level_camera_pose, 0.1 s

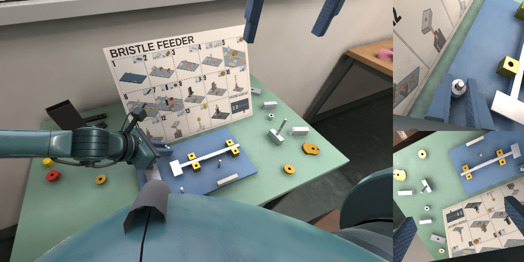R 139 101 289, 0 100 0, -98 0 -21, 110. L -89 421 284, 56 71 43, 61 0 -79, 17. Base. Head -12 50. Camera 1258, 0 77 64, 100 0 0
R535525322500600500402500479110 L478605321556571543561500421017 B500500500 E500500

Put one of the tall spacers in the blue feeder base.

L478606321556571543561500421000
